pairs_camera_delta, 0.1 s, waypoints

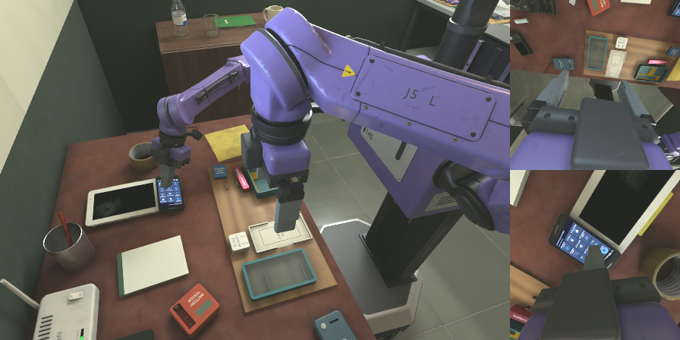R -246 35 828, -25 86 44, -88 -39 26, 0. L 29 38 445, -1 71 71, -23 -69 69, 94. Base. Camera 643, 1 -71 -71

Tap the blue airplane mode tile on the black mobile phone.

R: position x=+1 y=+1 z=+0 rotation rx=+1.8 ry=-1.8 rz=+3.2 | L: position x=+0 y=+0 z=+0 | base forward=+1 left=+0 turn_left=+0.1
